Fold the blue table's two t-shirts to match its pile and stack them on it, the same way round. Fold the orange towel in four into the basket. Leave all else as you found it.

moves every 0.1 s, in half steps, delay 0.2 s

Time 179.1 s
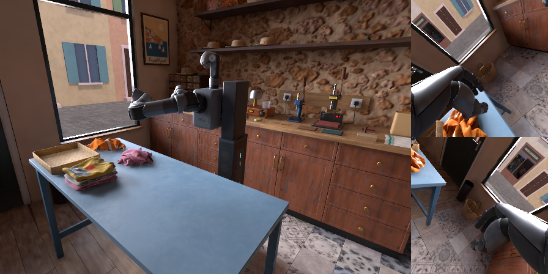C517 R421589722499600500405499531028t517524624i526569625m506569624r485569621e527570718 L371588648499600502565502424028t517475623i526431625m506430624r485431621e408556543

B460500500
B468500500
B478500500
B489500500
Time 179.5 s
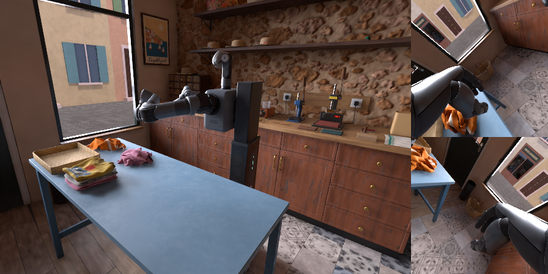C517 R435589713499600500405499531028t517524624i526569625m506569624r485569621e543570708 L385588639499600502565502424028t517475623i526431625m506430624r485431621e423556533

B498500502
B500500506
B500500513
B499500521
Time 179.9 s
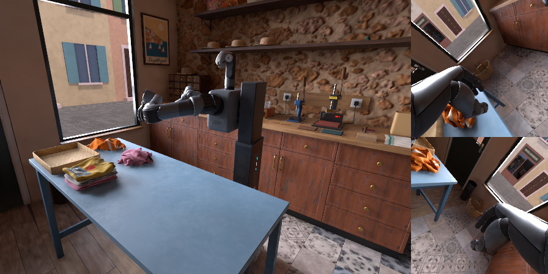C517 R434590712499600500405499531028t517524624i526569625m506569624r485569621e544570707 L385589637499600501565501424028t517475623i526431625m506430624r485431621e426556530

R501496494 B498500529
L500498496 B497500536
R498500497 B497500542
B497500548
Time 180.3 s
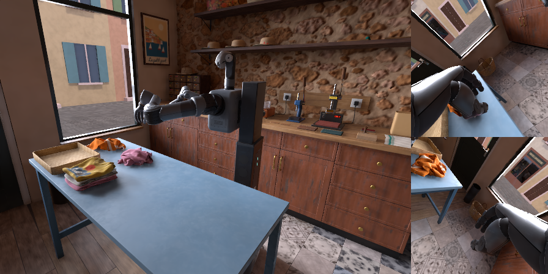C517 R425590702499600500403499523028t517524624i526569625m506569624r485569621e534570706 L382588623499600501571502430028t517475623i526431625m506430624r485431621e431556521

B496500553
L501500497500498500500 B495500559
R501498497 B495500564
B495500569
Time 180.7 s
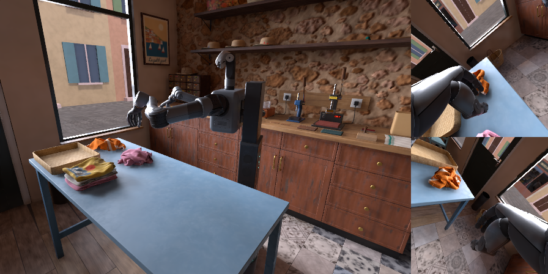C517 R407590677499600500400499505028t517524624i526569625m506569624r485569621e516570702 L379589592499600501583501445028t517475623i526431625m506430624r485431621e444556503

L499500498 B495500572
B495500576
R500498498 B495500579
B494499582
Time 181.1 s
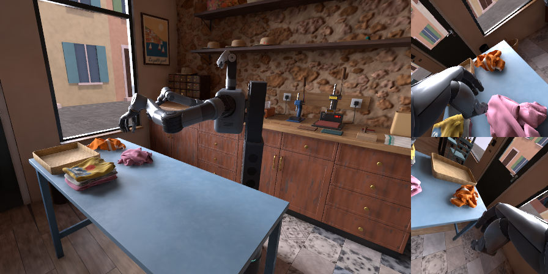C517 R392590648499600500401499485028t517524624i526569625m506569624r485569621e493570693 L381589559499600501592501462028t517475623i526431625m506430624r485431621e465556482

L502498498 B494499584
R502500500 B494499585
B494499585
B494499584
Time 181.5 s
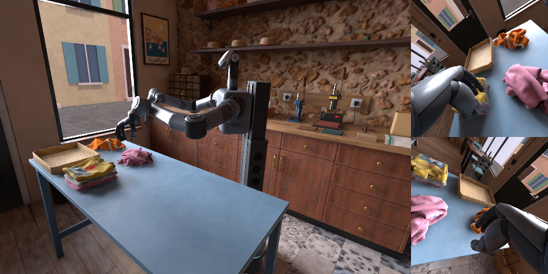C517 R383589607499600499408499461028t517524624i526569625m506569624r485569621e469570675 L394589518499600501599501486028t517475623i526431625m506430624r485431621e495556465

B494500583
B494500582
B494500580
B494500578
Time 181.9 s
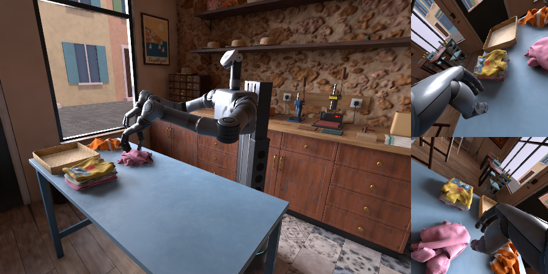C517 R384590565500600499420499439028t517524624i526569625m506569624r485569621e450570653 L417589482499600500599501511028t517475623i526431625m506430624r485431621e528556455

B495500574
B495500571
L499500502 B495500566
B496500561
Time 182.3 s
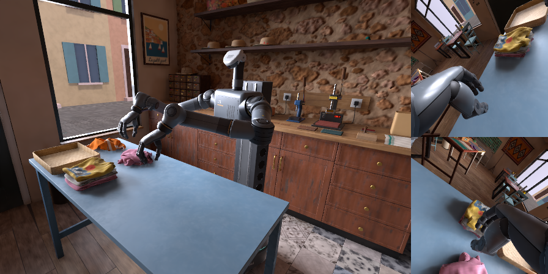C517 R396590525500600499438499421028t517524624i526569625m506569624r485569621e439570629 L449589452499600500593501536028t517475623i526431625m506430624r485431621e559556454

R500498503 B496500556
L499500502 B496500550
B497500544
B497500538
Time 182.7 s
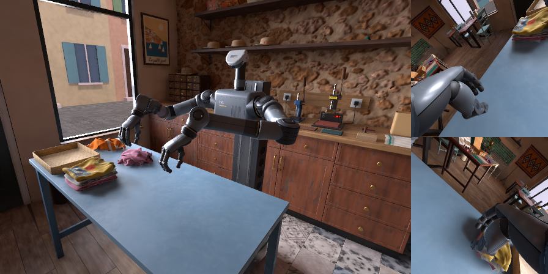C517 R407589503500600499451499413028t517524624i526569625m506569624r485569621e434570609 L471589439499600500587501549028t517475623i526431625m506430624r485431621e583556458

R499500501 L499500501 B497500531
B498500524
R500500503 L498498501 B499500517
R497502502 L496500501 B499500511
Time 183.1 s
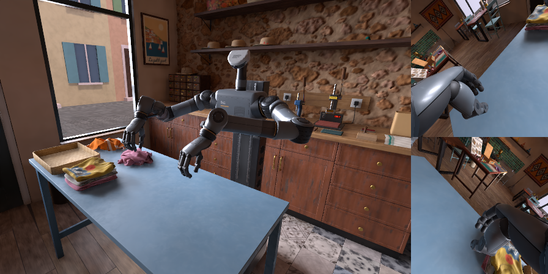C517 R417589488500600499460499408028t517524624i526569625m506569624r485569621e433570598 L487589432498600500581502558028t517475623i526431625m506430624r485431621e596556462

hold
hold
hold
hold
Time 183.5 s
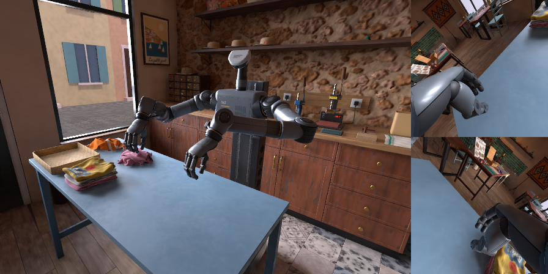C517 R418590487500600499461499408028t517524624i526569625m506569624r485569621e432570595 L489589431499600500580501559028t517475623i526431625m506430624r485431621e598556463

L500498500500502500500
Le502492499
hold
L501500502
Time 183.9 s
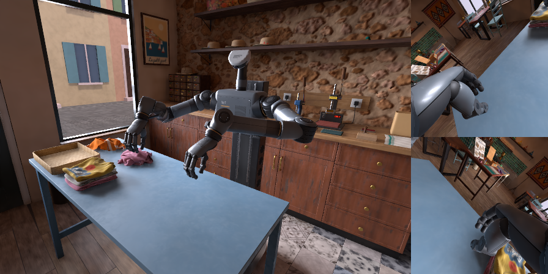C517 R418590487500600499461499408028t517524624i526569625m506569624r485569621e433570596 L489589431499600500581501559028t517475623i526431625m506430624r485431621e598556463

hold
hold
R494500522497502502500
R488500547494504502500
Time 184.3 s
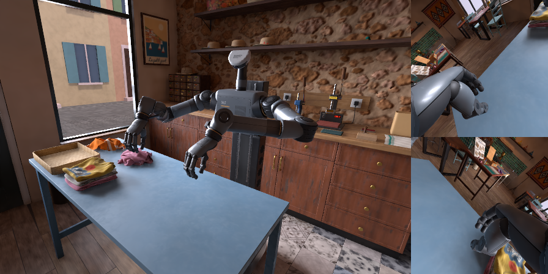C517 R418590487500600499461499408028t517524624i526569625m506569624r485569621e433570596 L489589431499600500581501559028t517475623i526431625m506430624r485431621e598555463

R480504573491506505500
R475506592488508507500
R477508601488508507500
R480510601488508507500
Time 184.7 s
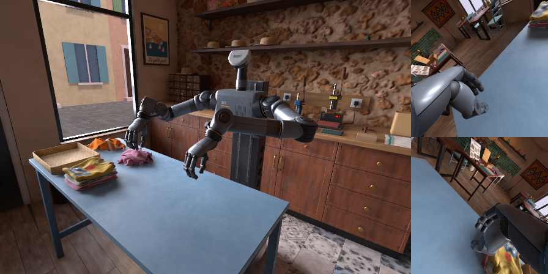C517 R414590501496600492457491410028t517524624i526569625m506569624r485569621e434571614 L489589431499600500581501559028t517475623i526431625m506430624r485431621e598555463

R483514599488510507500
R484518598486510508500
R486522599485510507500
R488526603486510505500
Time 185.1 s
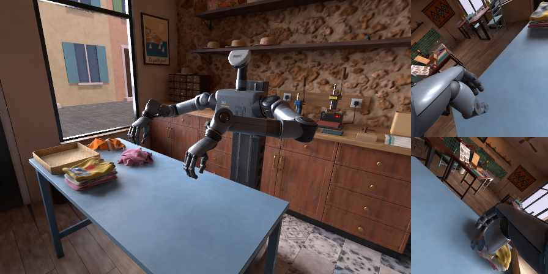C517 R410593523489598482453479415028t517524624i526569625m506569624r485569621e443570640 L489589431499600500581501559028t517475623i526431625m506430624r485431621e598555463

R491530600488510507500
R493534599487510510500
R496544596487510510500
R499554591487510510500
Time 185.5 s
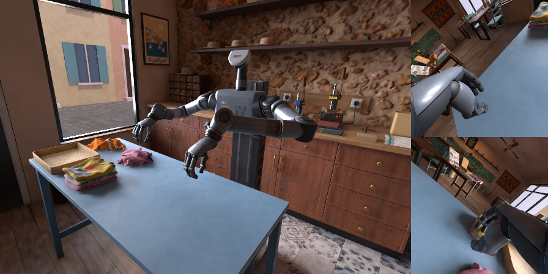C517 R408599547481594471448465422028t517524624i526569625m506569624r485569621e464576659 L489589431499600500581501559028t517475623i526431625m506430624r485431621e598555463

R502564584489510509500
R504566578490508507500
R506556561492506506500
R504542542494504505500
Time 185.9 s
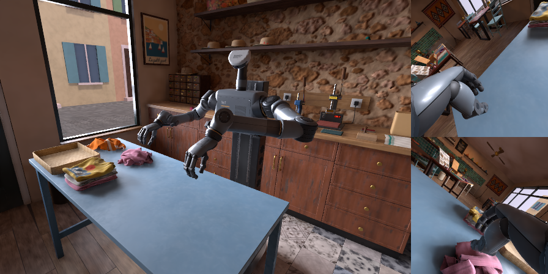C517 R409612564473589464446455429028t517524624i526569625m506569624r485569621e488581668 L489589432499600500581501559028t517475623i526431625m506430624r485431621e598555463

R501524522
hold
R500500500500502500500
hold
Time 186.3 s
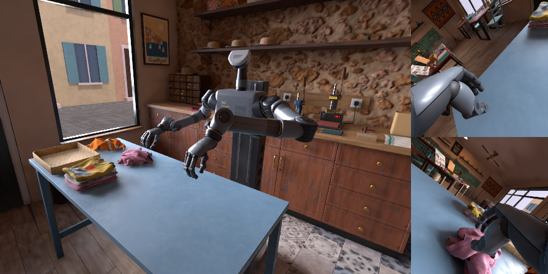C517 R409616568471588462446453430028t517524624i526569625m506569624r485569621e495581669 L489589431499600500581501559028t517475623i526431625m506430624r485431621e598555463

R502500499
R500502497
R495512494
R490524490
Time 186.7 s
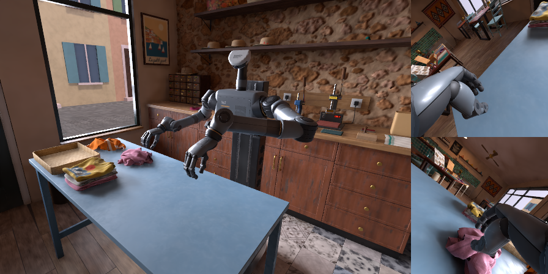C517 R409616568471588462446452431028t517524624i526569625m506569624r485569621e496582669 L489589431499600500581501559028t517475623i526431625m506430624r485431621e598555463

R489530489
R489530489
R489530489
R490526490
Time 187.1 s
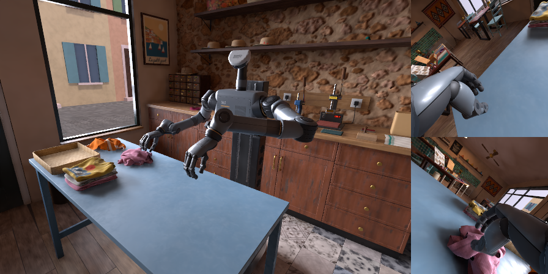C517 R406623565471588462446452431028t517524624i526569625m506569624r485569621e494586666 L489589431499600500581501559028t517475623i526431625m506430624r485431621e598555463

R495516494
R499506498
hold
R500500500
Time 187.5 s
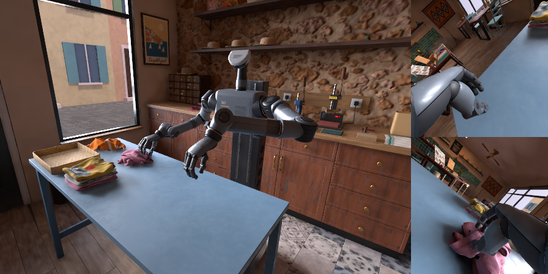C517 R405626564471588462446452431028t517524624i526569625m506569624r485569621e493588664 L489589431499600500581501559028t517475623i526431625m506430624r485431621e598555463

Rt500503500i500497500m500497500r500497500
Rt500505500i500495500m500495500r500495500
Ri500495500r500495500
Rt500504500i500495500m500495500r500495500
Rt500504500i500495500m500495500r500495500
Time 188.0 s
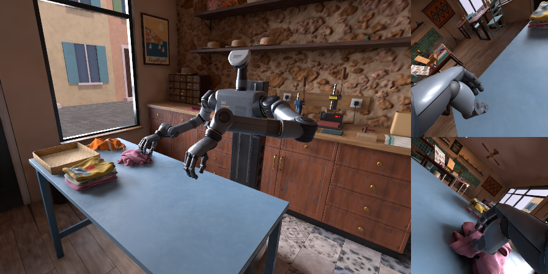C517 R405626564471588463446452431019t517529624i525564625m506564624r486564621e493589664 L489589431499600500581501559028t517475623i526431625m506430624r485431621e598555463

Rt500504500i500495500m500495500r500495500
Rt500504500i499495500m500495500r500495500
Rt500504500i499495500m500495500r500494500
Rt500504500i499494500m500495500r500494500
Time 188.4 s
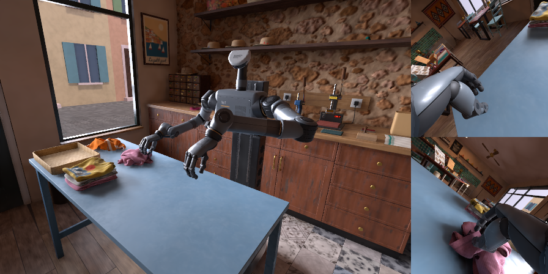C517 R405626564471588463446452431010t517533624i525559625m506559625r486559621e493589664 L489589431499600500581501559028t517475623i526431625m506430624r485431621e598555463

Rt500505500i499494500m500495500r501494500
Rt500505500i499494500m500495500r501494500
Rt500505500i499493499m500495500r501494500
Rt500506500m500494500
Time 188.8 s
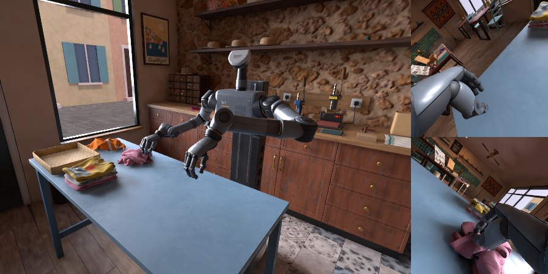C517 R405626564471588463446452431000t517537624i524553626m506553625r487551622e493589664 L489589431499600500581501559028t517475623i526431625m506430624r485431621e598555463

Rt500508499
Rt501517494i499490496m500495497
Rt504531487i499483492m500491494
Rt506540480i498477489m500487493
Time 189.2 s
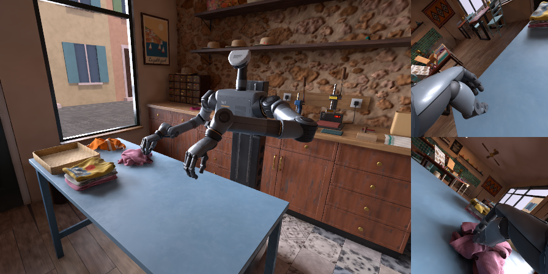C517 R405626564471588463446452431000t516537625i524550625m506550626r487548621e493589664 L489589431499600500581501559028t517475623i526431625m506430624r485431621e598555463

hold
hold
hold
hold
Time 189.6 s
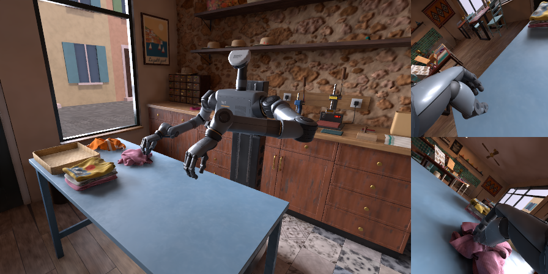C517 R405626564471588462446452431000t515539624i524549624m506551626r487548621e493589664 L489589431499600500581501559028t517475623i526431625m506430624r485431621e598555463

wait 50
R503484498 L506500498
R506464495 L511498494498502501500
R512444493 L515498491
R519432488 L520498490498504504500
R522428483500498500500 L521498489498504504500
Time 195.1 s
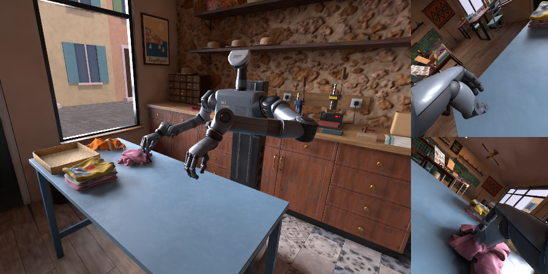C517 R407619563471588462446452431000t515539624i524549624m506551626r487548621e492587665 L490588430498600499582502558028t517475623i526431625m506430624r485431621e600555463

R524428479 L521496489498504504500
R526432475499494498500 L521496489498504504500
R527436469498490501500e469474509 L521498489500504503500
R526440462498490501500e443428524 L520496487498504501500
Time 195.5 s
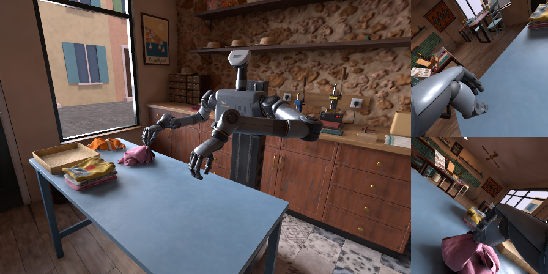C517 R412604559472588462447452430000t515539624i524549624m506551626r487548621e490584666 L495588428495600497583506555028t517475623i526431625m506430624r485431621e606554464

R529444455498492501500e418378531 L520498487497504502500
R529448450498490501500e415368517 L520498490498504504500
R531452446496490501500e426390496 L520498490498504504500
R531452446496490501500e438406485 L521496489
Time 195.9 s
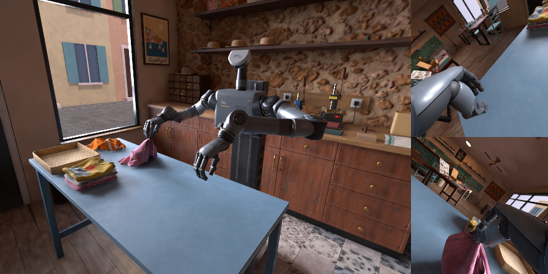C517 R418591549474587459453451426000t515539624i524549624m506551626r487548621e474562671 L499587425492600496585509552028t517475623i526431625m506430624r485431621e611553465

R531452446497490500500e442418474 L521496489500502503500
R530450447497490500500e451432472 L520496487498504504500
R529450450497490502500e460448468 L521498489498504504500
R529450450497488502500e464460470 L521498489498504504500
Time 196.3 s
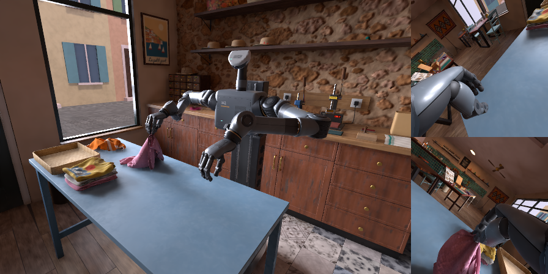C517 R424582539476586456458450424000t515539624i524549624m506551626r487548621e461544665 L503586423490599495586511550028t517475623i526431625m506430624r485431621e615552467

R528450448496486501500e466470468 L521498489498504504500
R527450446494486502500e466472463 L520496487497504502500
R527452446494486502500 L521498489498504501500
R525452448494486502500 L521498489500504503500
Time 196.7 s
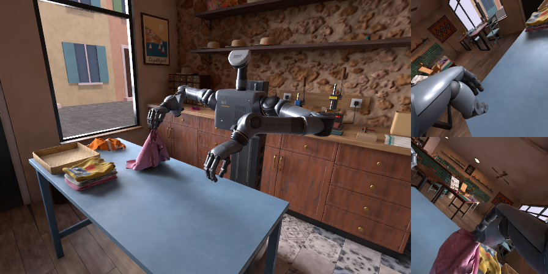C517 R430571527480585452466447422000t515539624i524548624m506551626r487548621e453536658 L508586420487599494587514547028t517475623i526431625m506430624r485431621e619550469

R525454448496486501500 L521496489498504504500
R526454445496486501500 L520496487498504504500
R526454445494486502500 L519498488
R519464455495490504500 L517498489498502501500
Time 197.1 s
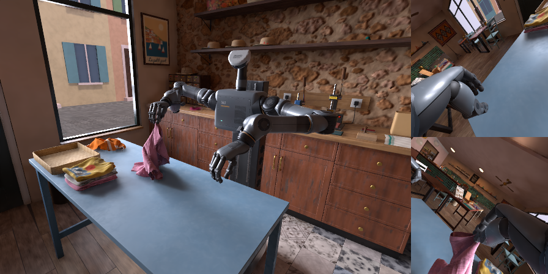C517 R436561515484583447475444421000t515539624i524548624m506551626r487548621e447528648 L512585418485599492588517544028t517475623i526431625m506430624r485431621e623548470

R514474469497492502500 L512498493498502501500
R506486485
hold
hold
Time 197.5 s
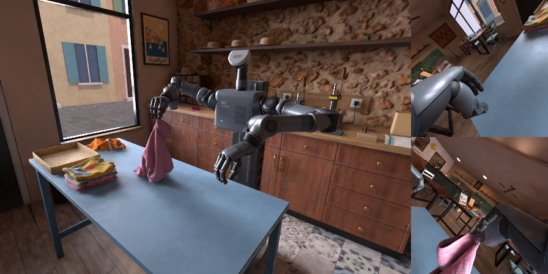C517 R440554506487582444482442421000t515540624i524548624m506551626r487548621e445522642 L516585415483598492588518543028t517475623i526431625m506430624r485431621e625547471

hold
hold
hold
hold
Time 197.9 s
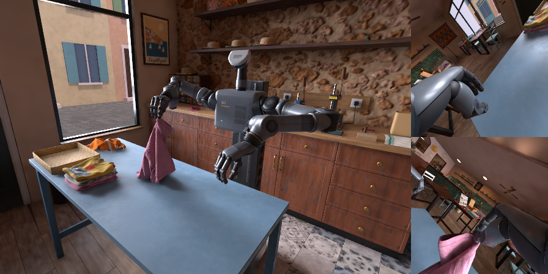C517 R440554506487581443482442421000t515540624i524548624m506551626r487548621e445522642 L515585415484598492588518543028t517475623i526431625m506430624r485431621e625547471

L501500502
hold
hold
hold
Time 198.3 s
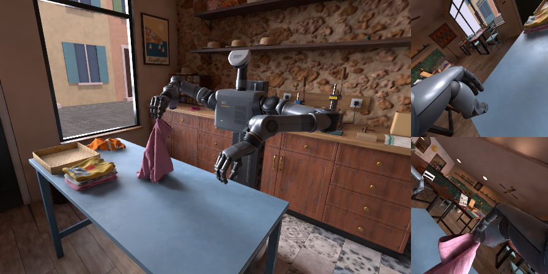C517 R440554506487581443482442421000t515540624i524548624m506551626r487548621e445522642 L516585416483598492588518543028t517475623i526431625m506430624r485431621e625547471

hold
hold
hold
hold
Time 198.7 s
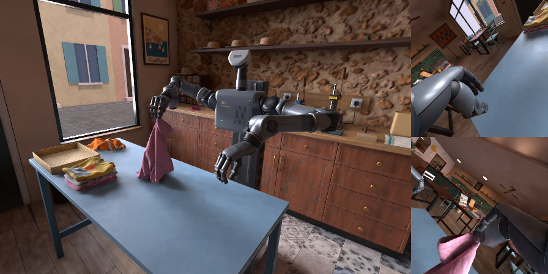C517 R440554506487581443482442421000t515540624i524548624m506551626r487548621e445522642 L516585416483598492588518543028t517475623i526431625m506430624r485431621e625547471

hold
hold
hold
hold
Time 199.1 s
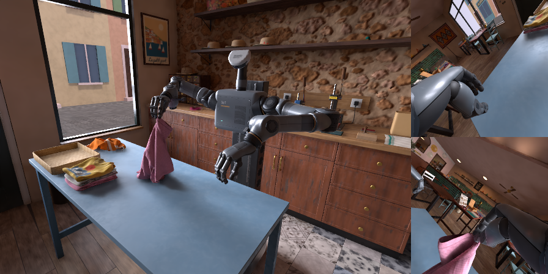C517 R440554506487581443482442421000t515540624i524548624m506551626r487548621e445522642 L516585416484598492588518543028t517475623i526431625m506430624r485431621e625547471

hold
hold
hold
hold
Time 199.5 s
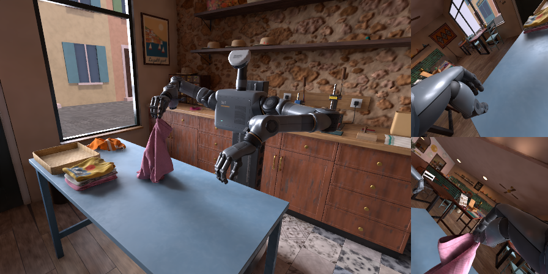C517 R440554506487581443482442421000t515540624i524548624m506551626r487548621e445522642 L516585416484598492588518543028t517475623i526431625m506430624r485431621e625547471

hold
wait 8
Re496508501
hold
R502498499e496510501
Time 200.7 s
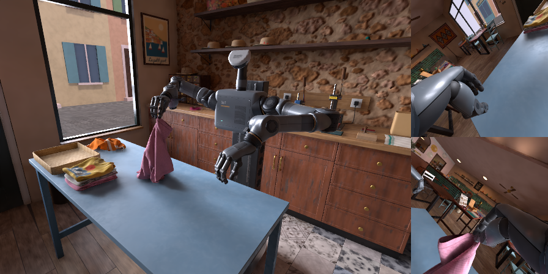C517 R440554506487581443482442421000t515540624i524548624m506551626r487548621e445523642 L516585416483598492588518543028t517475623i526431625m506430624r485431621e625547471

Re496512501 L500500500
hold
Re493518500
Re490528500
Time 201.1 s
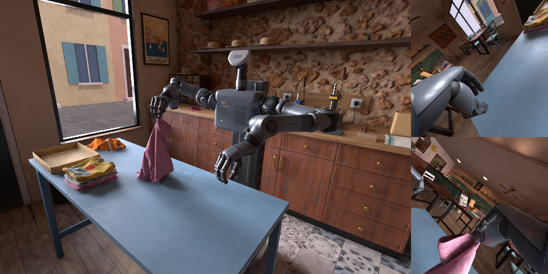C517 R440554506487581443482442421000t515540624i524548624m506551626r487548621e444525642 L516585416484598492588518543028t517475623i526431625m506430624r485431621e625547471

Re490532500
Re490538500
Re490538497
R497498487500498500500e487516487 L509498498
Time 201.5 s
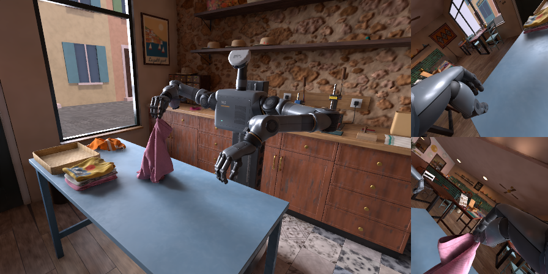C517 R440554506487581443482442421000t515540624i524548624m506551626r487548621e442532642 L516585416484598492588518543028t517475623i526431625m506430624r485431621e625547471

R492496473500496500500e481510472 L519498495500502500500
R487492457500494500500e470530458 L528496491
R486492443500494500500e461554439 L536496488501502502500
R487492434500492500500 L541496488
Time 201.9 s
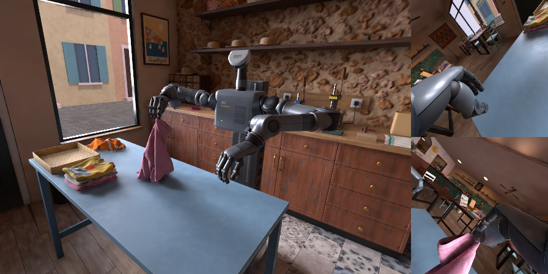C517 R438554500488581443484442420000t515540624i524548624m506551626r487548621e437537636 L519584415483598492589519542028t517475623i526431625m506430624r485431621e627545473

R489492430500492500500 L545494486500502500500
R494494429500492500500 L546496487500504500500
R499494430498490501500 L546494487500504500500
R504494429498490501500 L546494487
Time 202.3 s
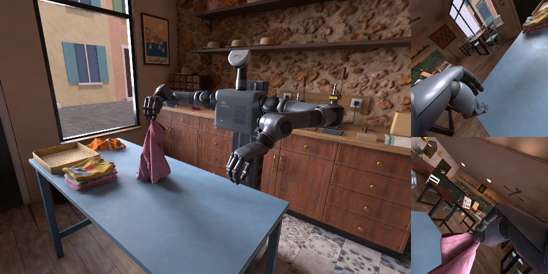C517 R436553485492582443488443419000t515540624i524548624m506551626r487548621e430547620 L529583412483598492589519540028t517475623i526431625m506430624r485431621e632540476

R509494430498490501500 L543494487500502500500
R517496434500490500500 L543496487
R524498436500486500500 L545496486500504500500
R531502438500484500500 L546494487
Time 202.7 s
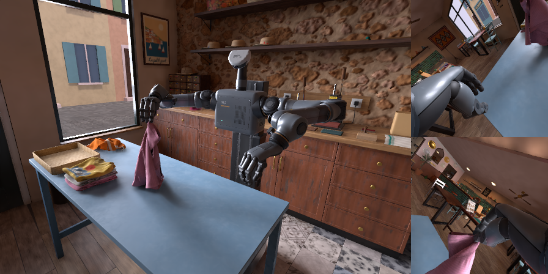C517 R438552471496582443495442418000t515540624i524548624m506551626r487548621e428551603 L537583409482598492590519539028t517475623i526431625m506430624r485431621e636535480

R534508439503484500500 L546494487502502499500
R536512442503484500500 L544496489502502499500
R540514444503484500500 L543494487
R544518449503484500500 L545494486500502500500
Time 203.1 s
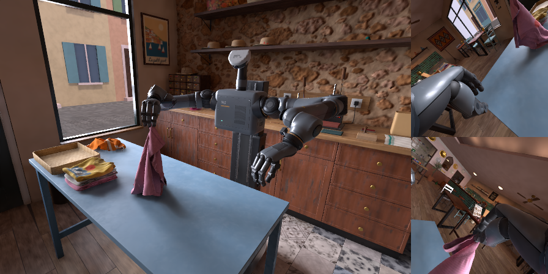C517 R446554456504583444506444417000t515540624i524548624m506551626r487548621e429551589 L548582406482598493591519537028t517475623i526431625m506430624r485431621e638531483

R546520452503484500500 L544494489500504500500
R540518460500488500500 L538496491
R531512471500490500500 L530496492
R517506487 L516498495
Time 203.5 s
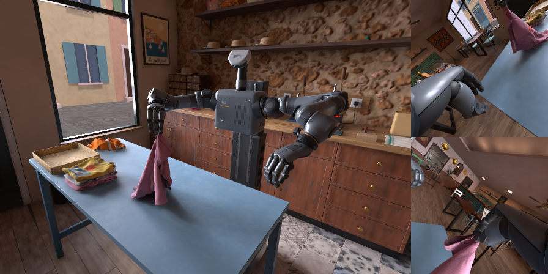C517 R456559445510584447516446417000t515540624i524548624m506551626r487548621e432551577 L558580403482598493592519535028t517475623i526431625m506430624r485431621e639528485

hold
R500500500
hold
hold
